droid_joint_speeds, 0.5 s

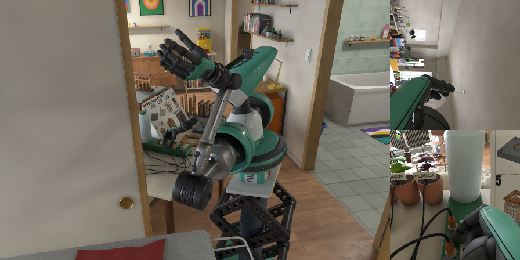R joints 28 57 -28 96 65 -36 45, 587 -263 68, 18 61 -77, 97 -25 3, 15, tips 16 25 124, 16 68 125, 6 44 68, -10 42 59, -22 42 54. L joints 45 89 59 132 26 -101 139, 107 465 801, 66 25 71, 24 -96 11, 96, tips 15 12 123, 21 -106 124, 4 -106 125, -13 -107 122, -28 -104 102. Torso joints 238. Base. Camera -237 1106 891, 38 -82 -42, -91 -41 -3

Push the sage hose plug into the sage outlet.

[-0.01, 0.06, 0.04, 0.03, 0.08, -0.02, -0.02, 0.83, -0.002, 0.001, 0.000, -0.001, 0.003, 0.000, 0.000, -0.003, 0.008, 0.000, -0.004, 0.006, 0.001, -0.002, 0.008, 0.00, 0.00, 0.00, 0.00, 0.00, 0.00, 0.00, 0.00, 0.000, 0.000, 0.000, 0.000, 0.000, 0.000, 0.000, 0.000, 0.000, 0.000, 0.000, 0.000, 0.000, 0.000, 0.000, 0.000, 0.000, 0.000, 0.000]
